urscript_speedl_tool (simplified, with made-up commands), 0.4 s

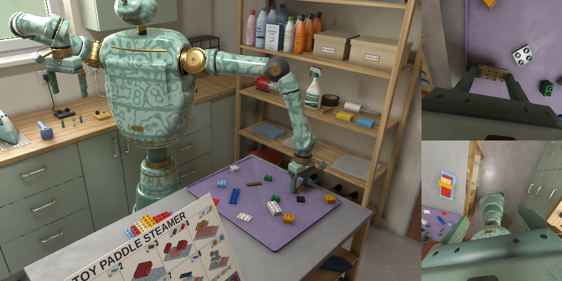R -487 393 1151, 0 100 0, -94 0 35, 110. L 351 820 1189, 0 100 -1, -80 -1 -60, 64. Base. Camera 838, 0 45 89, 100 1 0

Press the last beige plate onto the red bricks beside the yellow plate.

right: speedl(in_tool([0.000, 0.000, 0.000, 0.00, 0.00, 0.00]), a=5)
right: rq_move(0)
left: speedl(in_tool([0.001, 0.000, -0.001, 0.00, 0.00, 0.00]), a=5)
left: rq_move(132)
set_base([0.000, 0.000, 0.000])
